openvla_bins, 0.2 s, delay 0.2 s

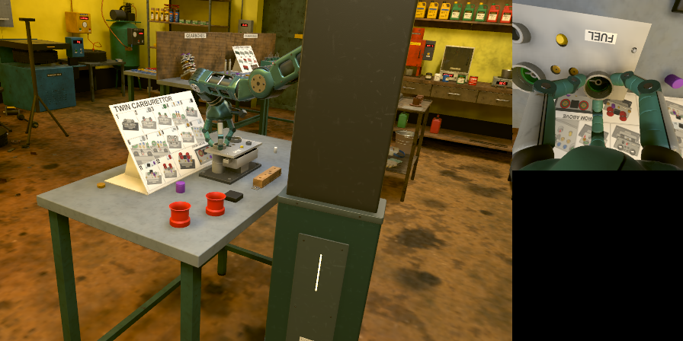R -132 -96 1463, -2 94 35, -78 21 -60, 41, tips 0 -28 152, 26 15 152, -24 14 151. Base. Camera 545, 7 -94 -35

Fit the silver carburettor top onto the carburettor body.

129 129 129 128 128 128 45 128 128 127 128 128 128 128 128 128 128 128 128
